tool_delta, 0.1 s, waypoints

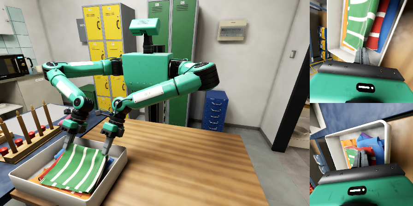R -408 439 552, -34 83 -45, 21 53 82, 3. L -213 427 502, -33 82 -46, 20 54 82, 2. Base. Camera 516, 0 38 93, 100 0 0

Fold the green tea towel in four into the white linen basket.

R500510499500500500497 L500511501501499500498 B500500500
